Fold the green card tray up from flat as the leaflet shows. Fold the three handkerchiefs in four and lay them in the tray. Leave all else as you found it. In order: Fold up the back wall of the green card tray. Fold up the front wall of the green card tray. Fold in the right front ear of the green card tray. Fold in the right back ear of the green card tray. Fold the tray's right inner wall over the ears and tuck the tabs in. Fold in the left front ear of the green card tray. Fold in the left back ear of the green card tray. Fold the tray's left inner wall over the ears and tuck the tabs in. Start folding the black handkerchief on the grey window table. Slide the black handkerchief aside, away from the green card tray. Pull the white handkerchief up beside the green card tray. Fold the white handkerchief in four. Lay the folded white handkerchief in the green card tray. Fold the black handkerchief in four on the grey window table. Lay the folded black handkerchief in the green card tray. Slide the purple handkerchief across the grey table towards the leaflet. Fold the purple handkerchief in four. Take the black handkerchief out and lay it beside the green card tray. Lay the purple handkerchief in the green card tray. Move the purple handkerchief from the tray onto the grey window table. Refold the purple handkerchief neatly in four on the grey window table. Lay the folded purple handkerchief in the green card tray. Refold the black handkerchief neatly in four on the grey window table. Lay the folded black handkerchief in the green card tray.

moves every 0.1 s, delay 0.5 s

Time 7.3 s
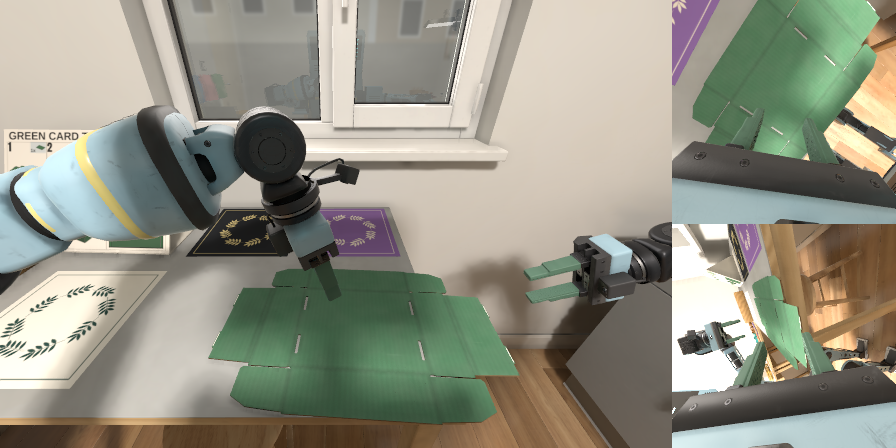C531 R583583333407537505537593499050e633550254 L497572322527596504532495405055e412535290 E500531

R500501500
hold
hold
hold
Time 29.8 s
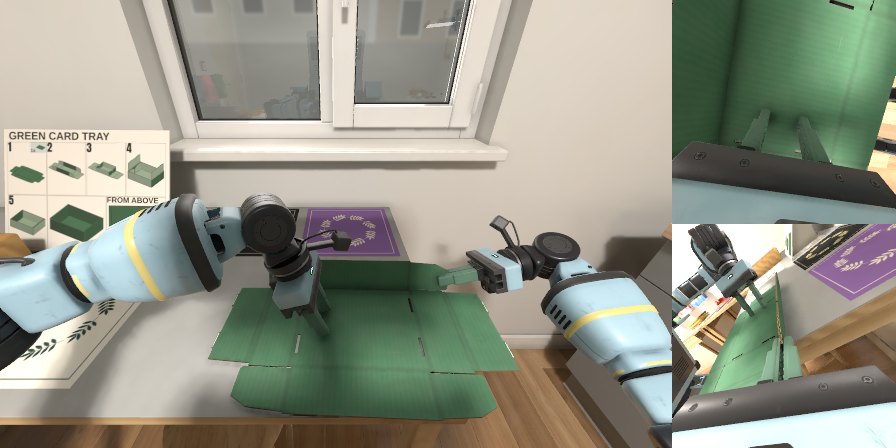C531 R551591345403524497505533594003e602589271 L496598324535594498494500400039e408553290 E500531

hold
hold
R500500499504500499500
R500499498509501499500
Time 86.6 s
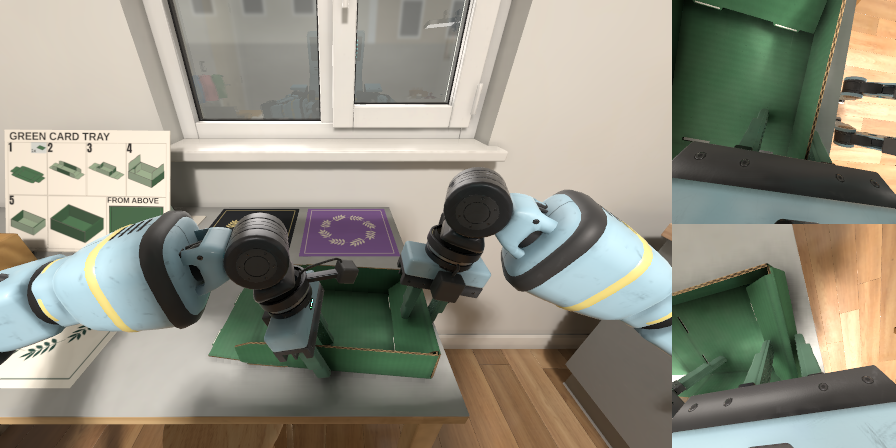C531 R533589321484599502598516491028e603563282 L497598308535594496491499400043e404554288 E500531

R500506501499500498500
hold
hold
R501505501
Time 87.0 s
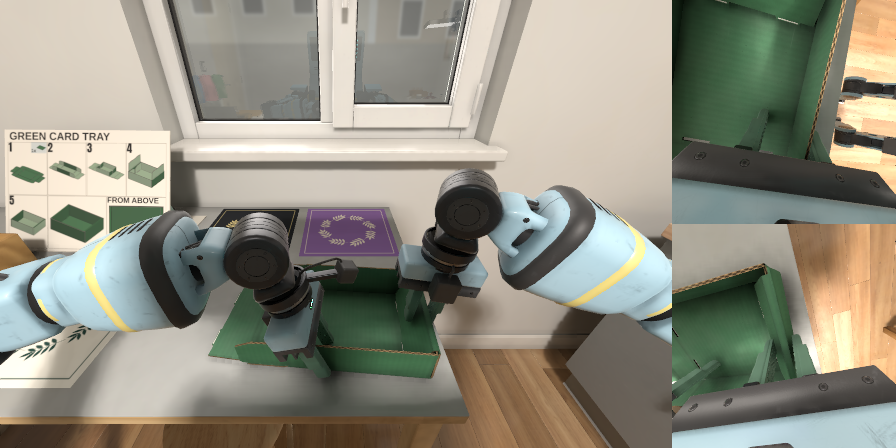C531 R534590320490599501599510491021e603559283 L497598308535594496491499400043e404554288 E500531

hold
R501505501500500500495
R501504501500500499500
R501503500499500498495e500492501
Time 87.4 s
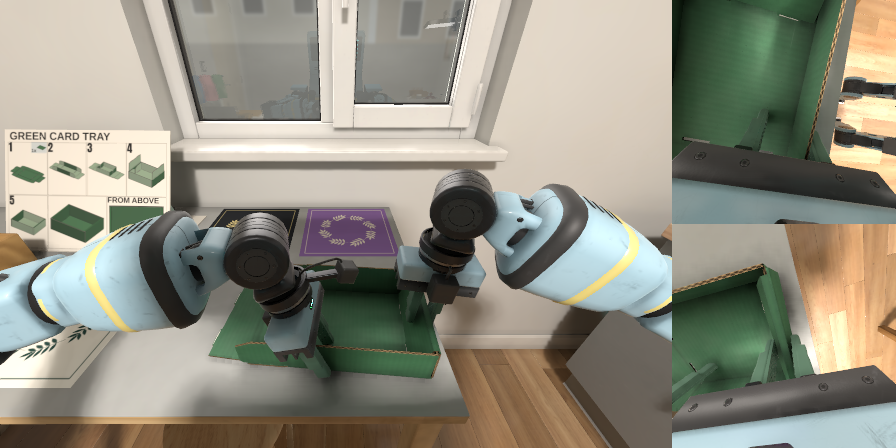C531 R534590320492600501599508491021e603557283 L497598308535594496491499400043e404554288 E500531

R502503500499500497504e500492501
R503503500499500496500
R503502500499500496500
R504502500499500496500e499494501
R504503500499500496500e500490501
R504503500e501490500
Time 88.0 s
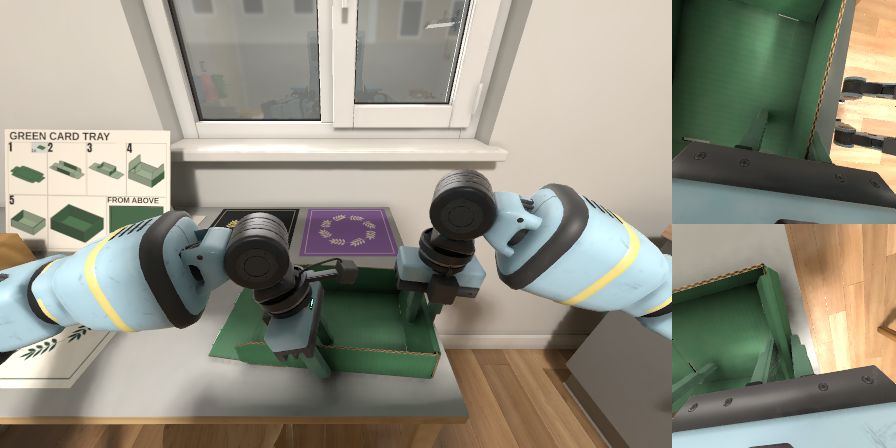C531 R534590320493600501599507491020e603556283 L497598308535594496491499400043e404554288 E500531

R504503500499500497500
hold
hold
R501503501499500499510
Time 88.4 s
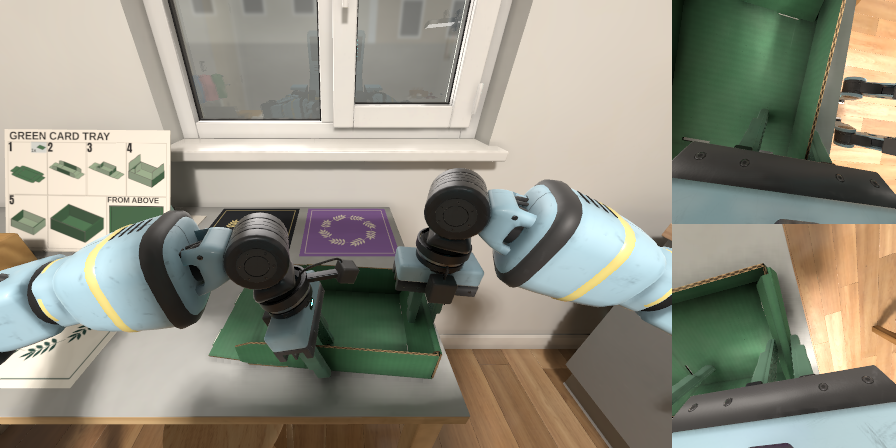C531 R535590320496600501600504491019e602554284 L497598308535594496491499400043e404554288 E500531

R498503501499500501511
R497503501
R498504501500500500503
R499507501500500499500
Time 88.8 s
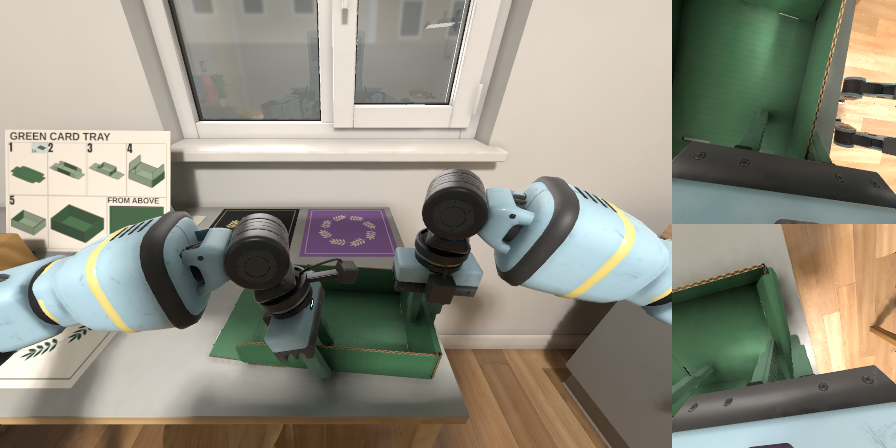C531 R535590320498600501600502491019e602552284 L497598308535594496491499400043e404555288 E500531

R499510501499500498500
R499510501499500497500
R500509501500500497497
hold
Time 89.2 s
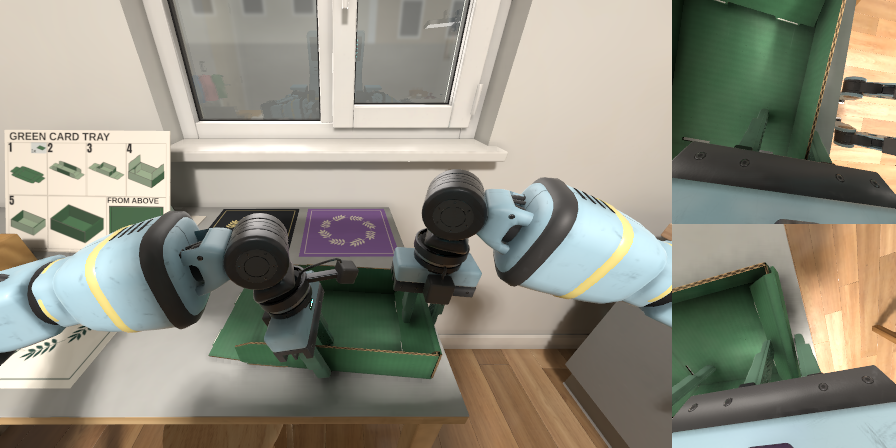C531 R534591320496600501599504491030e602552284 L497598308535594496491499400043e404555288 E500531

R500504501
R500503501500500500497
hold
hold
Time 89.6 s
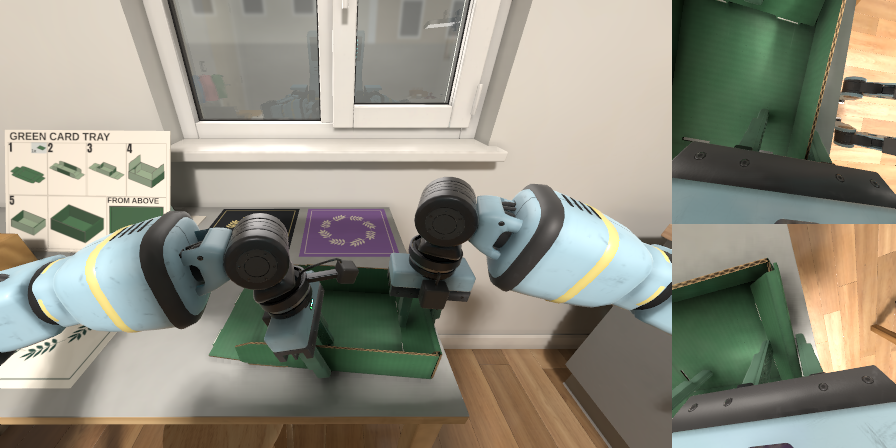C531 R533594320498600500600502491033e601553284 L497598308535594496491499400043e404554288 E500531

hold
hold
R500501501499500500492
R501501501499500500490
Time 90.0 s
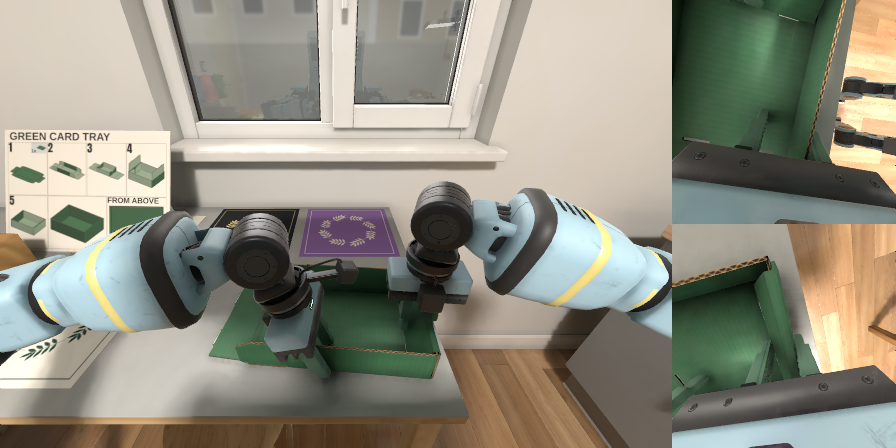C531 R533595320500600501600500491028e600554285 L497598308535594496491499400043e404555288 E500531

R501501501500499500490
R502502501500499500490
R502502501499500500490
R502502501499500500490
R502502501500500499490
R502502501500500498491
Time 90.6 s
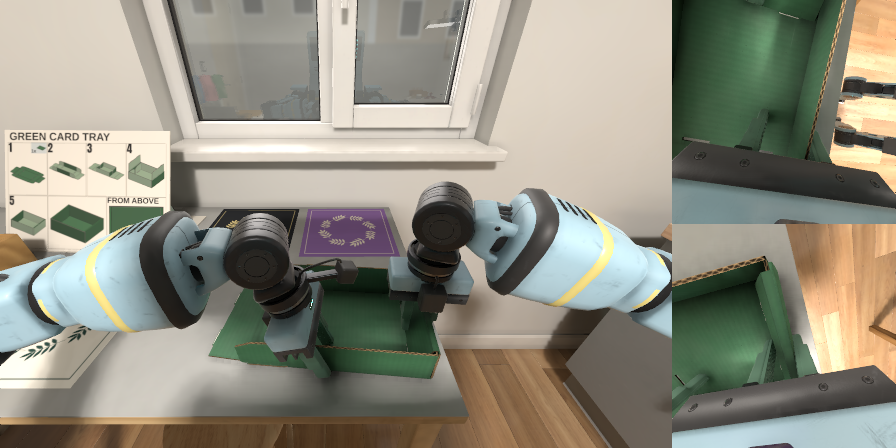C531 R534595320499600500600501490025e601554284 L497598308535594496491499400043e404555288 E500531

R502503501500500498492
R502503501499500499493
hold
R500503501
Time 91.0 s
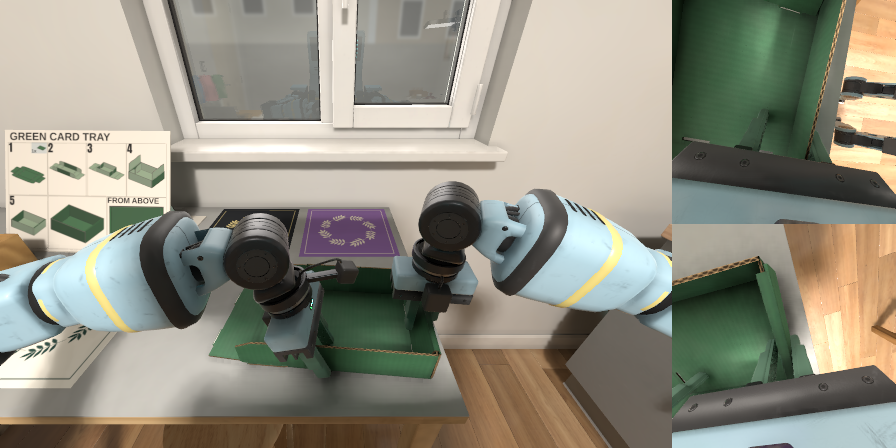C531 R534595320497600500600503491019e602554284 L497598308535594496491499400043e404555288 E500531

R500503501500500500496
hold
hold
R499503501500500501507
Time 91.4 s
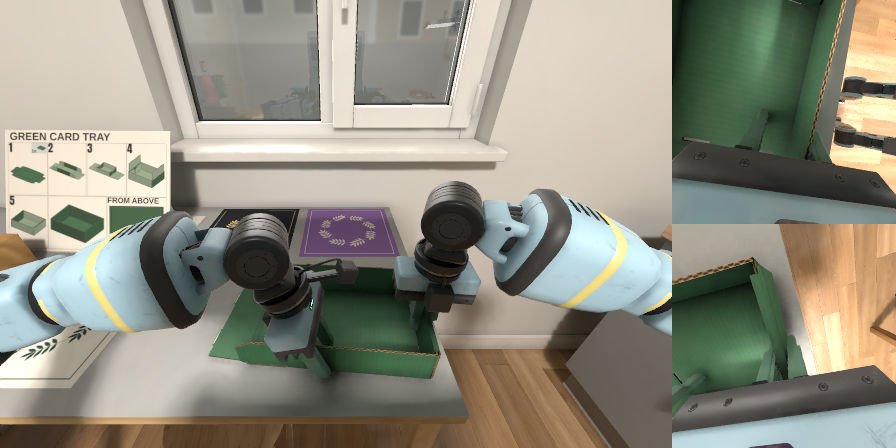C531 R536595320498600500600502491010e603554283 L497598308535594496491499400043e404555288 E500531

R499503501500500500500
hold
hold
hold
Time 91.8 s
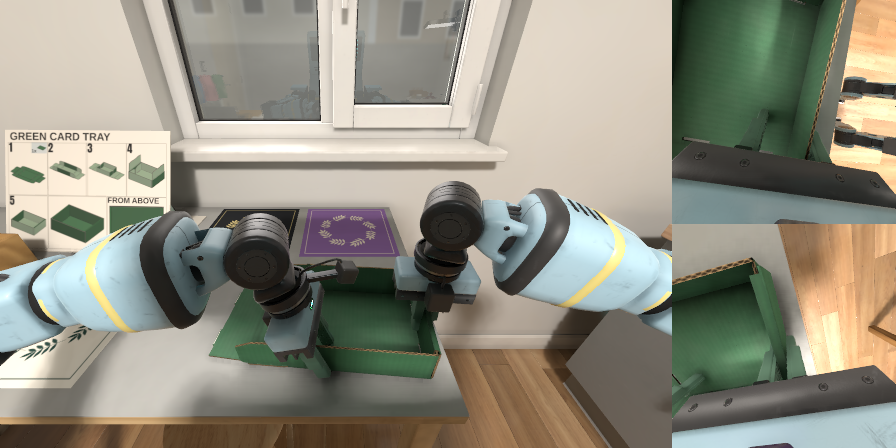C531 R536595320499600500600501491009e603554283 L497598308535594496491499400043e404555288 E500531

R499504501
R499505501
R499506501
R499507501
hold
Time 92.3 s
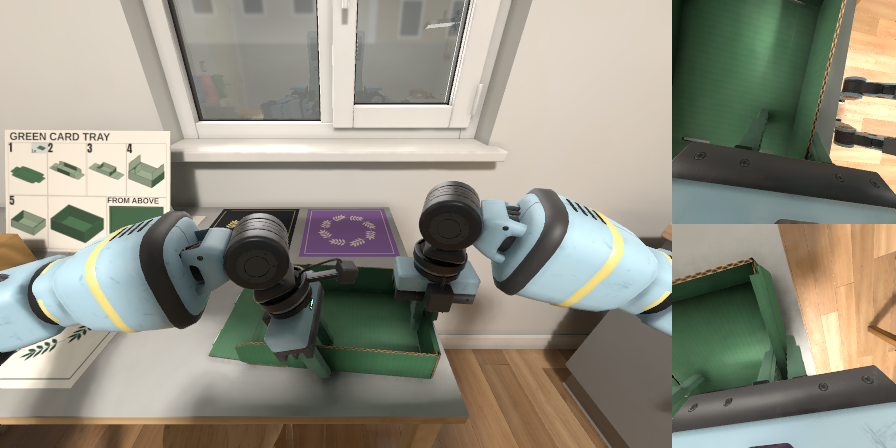C531 R536595320499600500600501491009e602554284 L497598308535594496491499400043e404555288 E500531

R499508501
R499509501
R500509501
R499510501
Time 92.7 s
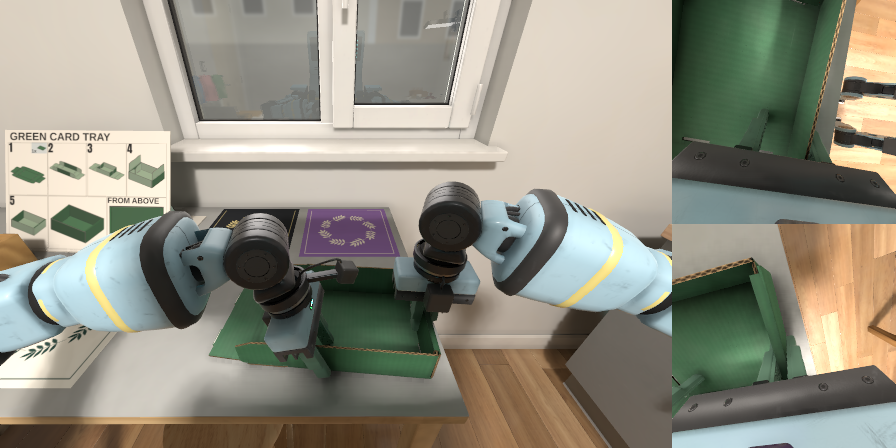C531 R536595320499600500600501491009e602554284 L497598308535594496491499400043e404555288 E500531

hold
hold
hold
L499502498498500501507
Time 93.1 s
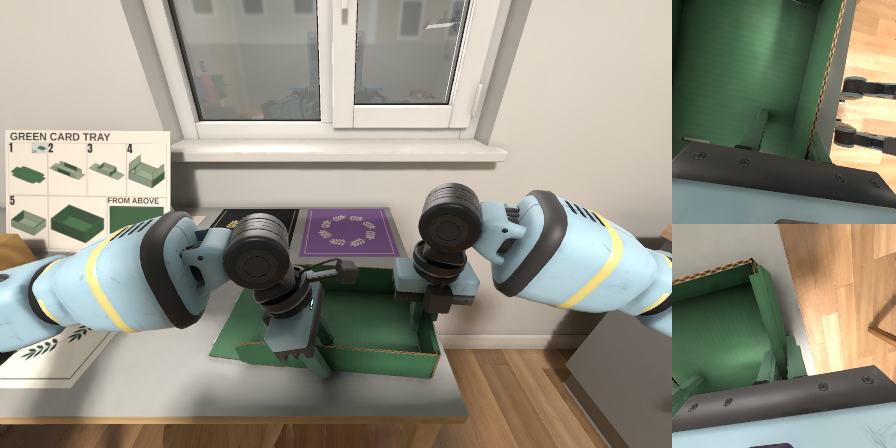C531 R536595321499600501600501491009e602554284 L497598308535594496491499400043e404555288 E500531

L499494497498500501509
L497482497
L495470498498500500500
L494467499
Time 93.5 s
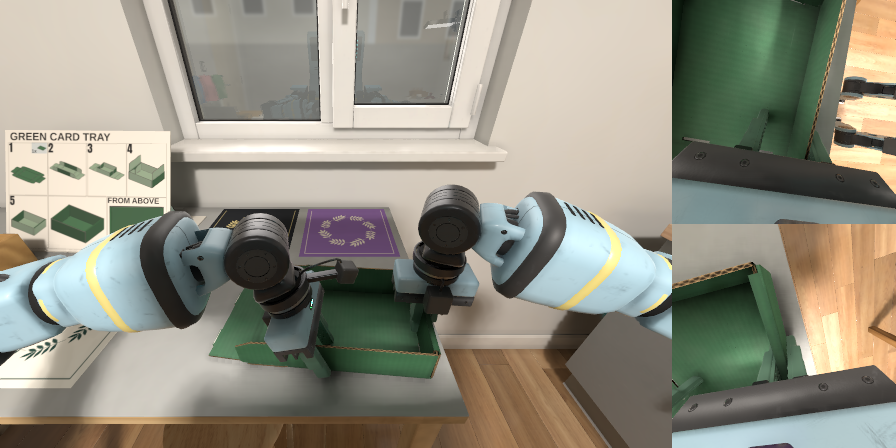C531 R536596321499600501600501491010e602555284 L497598308535594496491499400043e404555288 E500531

L493468500498501500492
L489474497498501499500
L485481494499500497481e483491492
L480490491500500494500
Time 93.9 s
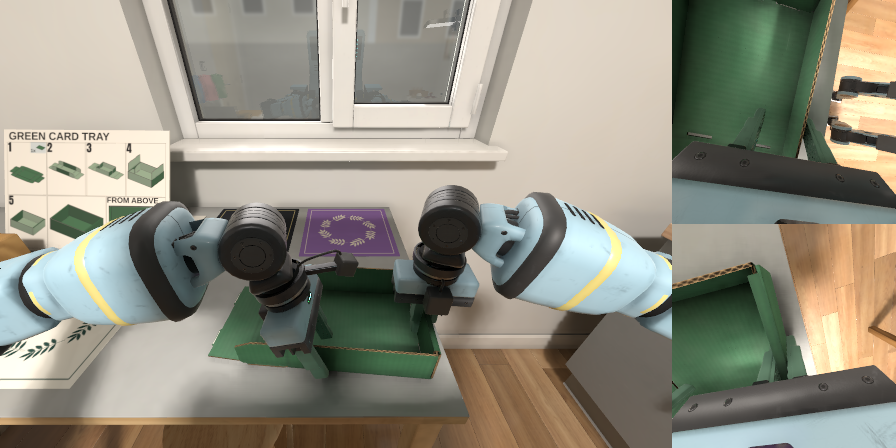C531 R536596320499600500600501491009e602555283 L496593306534594495491498400052e404553288 E500531

L475497488500500493487
L472501486500500492500
L473503486500500492492
L476509490500500494500
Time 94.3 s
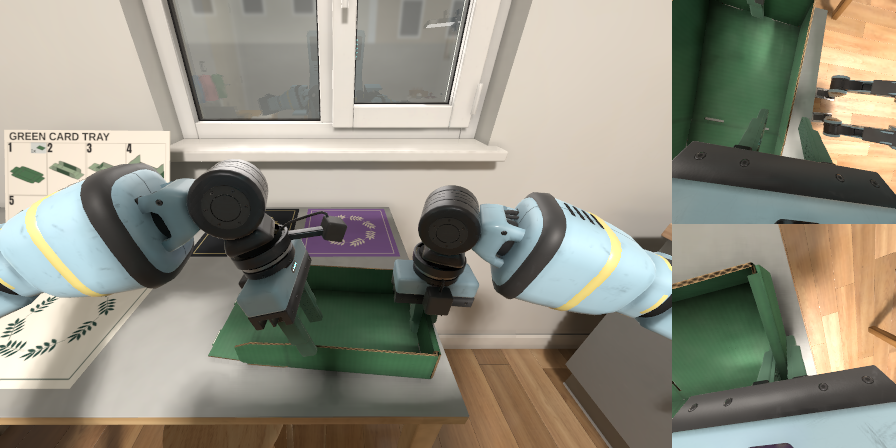C531 R536596320499600500600501491009e602555283 L492580305535593492490495401037e402547287 E500531

L480517494500500496500
L484524497
L487528500
L490525500e490508489
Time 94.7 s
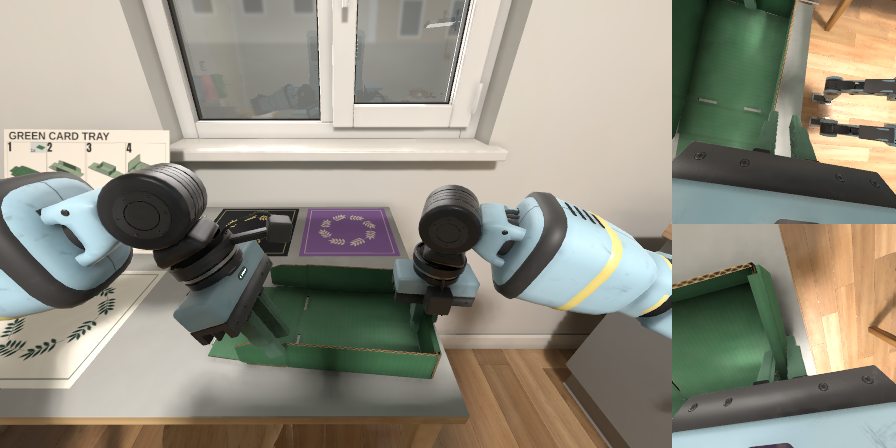C531 R536596320499600500600501491009e602555283 L481578300545589493490497401011e388549279 E500531

L493519501500500500503
L496510501500500500503
L499503501499500500495
hold
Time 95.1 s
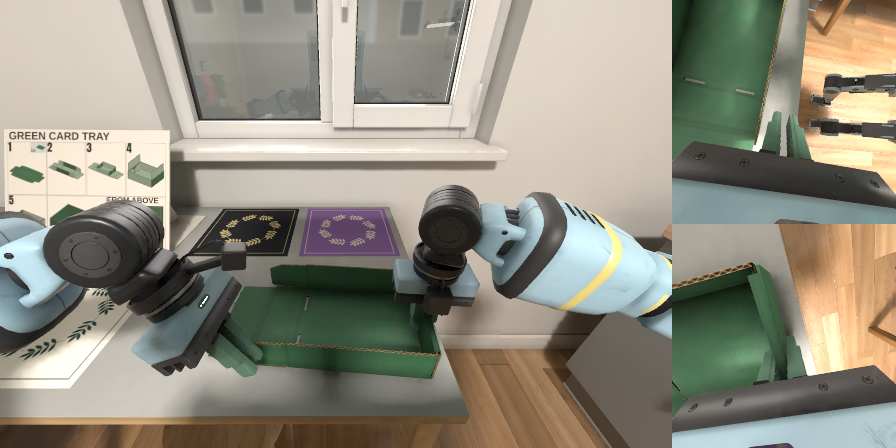C531 R536596320499600500600501491009e602555283 L473586297549587493490498401009e377554270 E500531

L500501501
hold
hold
hold
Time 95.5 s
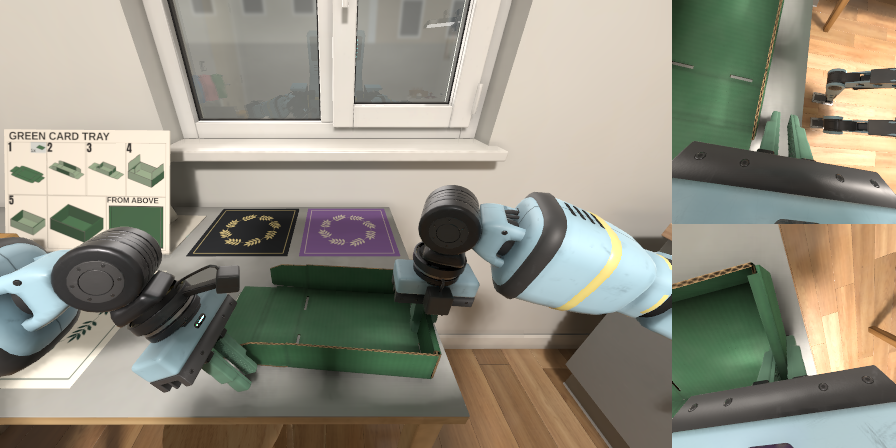C531 R536596320499600500600501491009e602555283 L470592297549587493490498401012e375557267 E500531

hold
L499498507502499500500
L498496513503498499500
L497497515
L497500515
L499500516
L501500516
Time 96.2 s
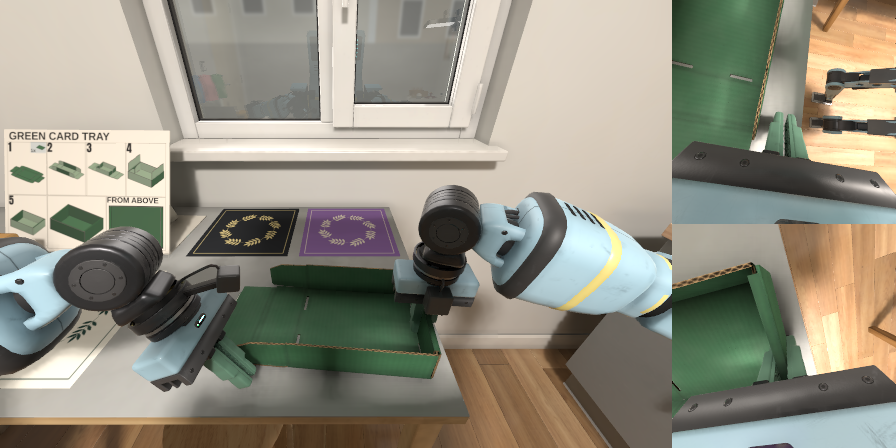C531 R536596320499600500600501491009e602555283 L470593297549587493490497401005e375557267 E500531

R500506500 L502500516
R500506500 L504500515
L505500515
L507500514
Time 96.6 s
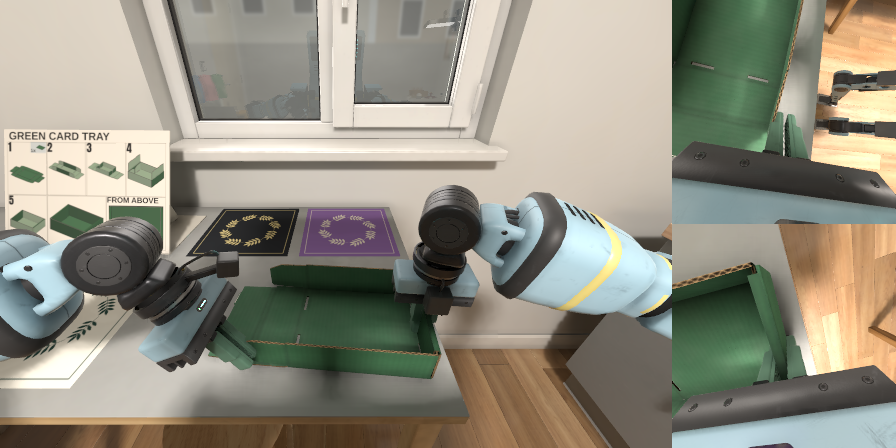C531 R536596320499600500600501491009e602555283 L469591304550586496491500400004e375557268 E500531

L509500513e509496509
L510500512
L511500511
L512501510
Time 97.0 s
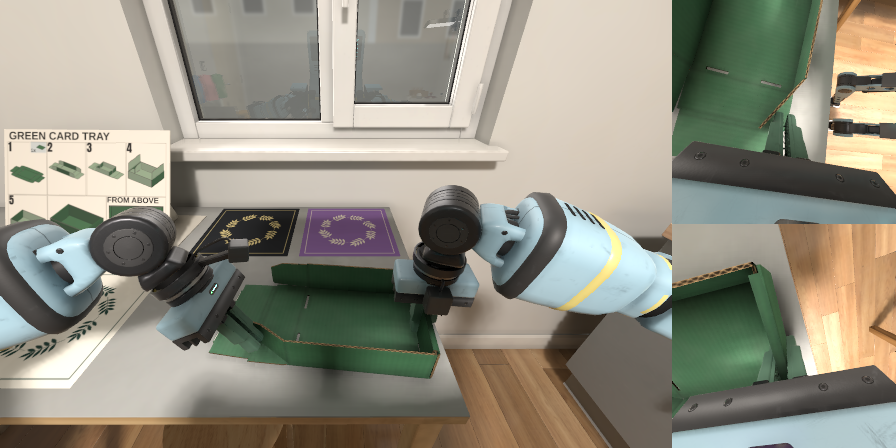C531 R536596320499600500600501490009e602555283 L470591309550586495491500400004e379558271 E500531

L513501508
L514500506501500500500
L515500505
L515500503
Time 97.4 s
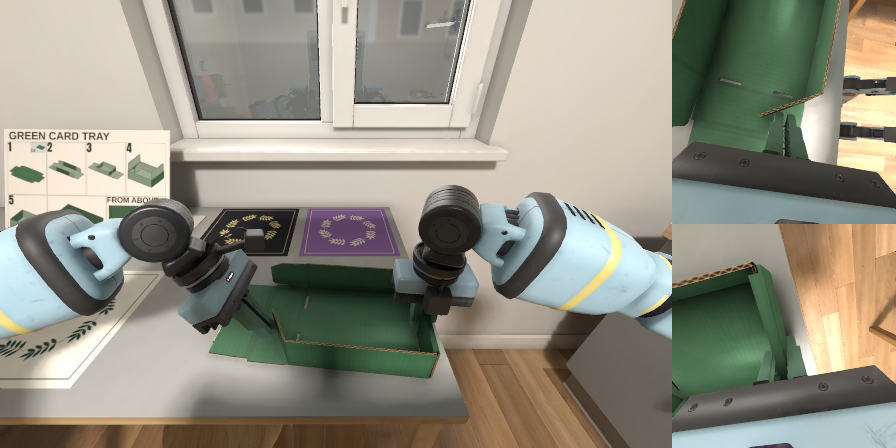C531 R536596320499600501600501490009e602555283 L474591315550586495491500400004e383557275 E500531

L516501501
L515501500
L515501498
L514500497
